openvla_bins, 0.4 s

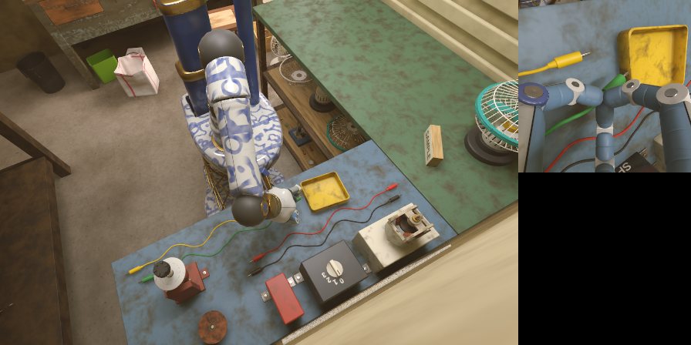R 95 87 788, 45 5 89, 88 10 -46, 2, tips 0 -10 132, 7 3 131, -8 5 131. Base. Camera 775, -7 -50 -86

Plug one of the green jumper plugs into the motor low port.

135 124 117 118 137 172 0 128 128 128 128 128 128 128 128 128 128 128 128
